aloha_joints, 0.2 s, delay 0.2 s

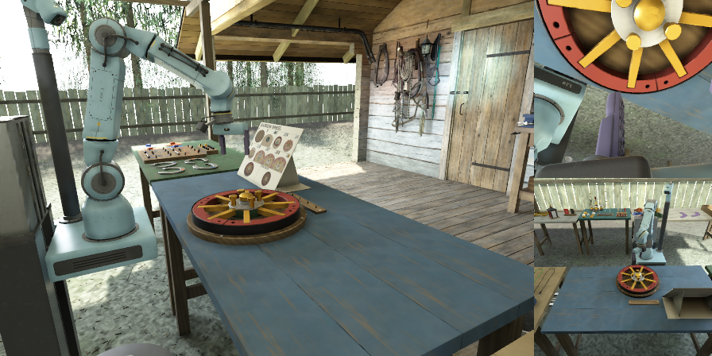R joints -2 6 -20 117 -16 66 -80, 421 -109 238, 2 -1 -100, 68 -73 3, 72. Torso joints 509. Base. Camera 99 -1087 413, 42 87 -25, 90 -44 -3
[-0.039, 0.103, -0.354, 2.037, -0.278, 1.151, -1.393, 0.99, 0.509, 0.000, 0.000, 0.000]

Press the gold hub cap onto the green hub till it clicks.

[-0.041, 0.102, -0.354, 2.031, -0.295, 1.172, -1.391, 0.99, 0.509, 0.000, 0.000, 0.000]
